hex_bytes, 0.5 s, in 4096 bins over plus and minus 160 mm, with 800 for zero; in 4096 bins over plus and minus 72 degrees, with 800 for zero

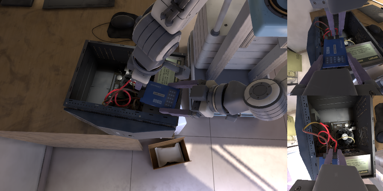R -38 518 226, -19 98 8, 39 0 92, 13. L 43 530 183, -72 65 26, 34 0 94, 69. Camera 728, -5 94 34, 100 5 0

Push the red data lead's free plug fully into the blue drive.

8638088118077F97DDFFF800800800800800800432
